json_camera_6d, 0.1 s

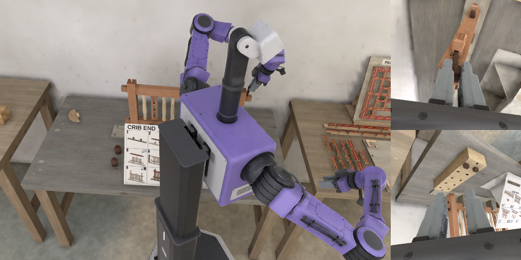R 532 215 1306, -49 19 85, -73 44 -52, 28. L 273 -204 1519, -33 52 79, -5 82 -56, 13. Base. Camera 1276, 7 -72 -69
{"right": {"position": [0.532, 0.215, 1.306], "rotation": [0.475, 0.877, 0.078, -0.731, 0.442, -0.520], "gripper": 0.028}, "left": {"position": [0.273, -0.204, 1.519], "rotation": [0.943, 0.222, 0.247, -0.046, 0.825, -0.564], "gripper": 0.013}, "base": [0.000, 0.000, 0.000]}

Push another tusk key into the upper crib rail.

{"right": {"position": [0.532, 0.215, 1.306], "rotation": [0.476, 0.876, 0.077, -0.731, 0.442, -0.520], "gripper": 0.028}, "left": {"position": [0.273, -0.201, 1.518], "rotation": [0.943, 0.225, 0.245, -0.046, 0.817, -0.575], "gripper": 0.000}, "base": [0.000, 0.000, 0.000]}
